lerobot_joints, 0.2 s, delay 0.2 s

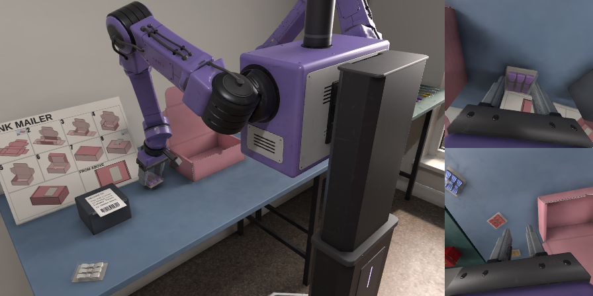R joints 148 25 17 127 103 38 -130, 439 -211 172, 18 0 -98, 0 100 0, 32. L joints 122 13 12 111 56 23 -68, 503 231 40, 34 5 -94, -15 99 0, 55. Torso joints 761. Base. Camera -419 670 650, 69 -56 -46, -65 -76 -3
{"right_j1.pos": 148.1, "right_j2.pos": 25.3, "right_j3.pos": 17.1, "right_j4.pos": 126.7, "right_j5.pos": 102.9, "right_j6.pos": 38.3, "right_j7.pos": -130.1, "right_grip.pos": 34, "left_j1.pos": 122.3, "left_j2.pos": 12.8, "left_j3.pos": 11.8, "left_j4.pos": 111.0, "left_j5.pos": 56.5, "left_j6.pos": 22.6, "left_j7.pos": -68.4, "left_grip.pos": 59, "t1.pos": 760.8, "forward.pos": 0.0, "left.pos": 0.0, "turn_left.pos": 0.0}

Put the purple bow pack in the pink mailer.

{"right_j1.pos": 148.0, "right_j2.pos": 25.4, "right_j3.pos": 17.1, "right_j4.pos": 126.5, "right_j5.pos": 103.0, "right_j6.pos": 38.4, "right_j7.pos": -130.3, "right_grip.pos": 34, "left_j1.pos": 136.1, "left_j2.pos": 3.6, "left_j3.pos": 17.4, "left_j4.pos": 116.3, "left_j5.pos": 81.0, "left_j6.pos": 25.3, "left_j7.pos": -79.2, "left_grip.pos": 53, "t1.pos": 760.5, "forward.pos": 0.0, "left.pos": 0.0, "turn_left.pos": 0.0}
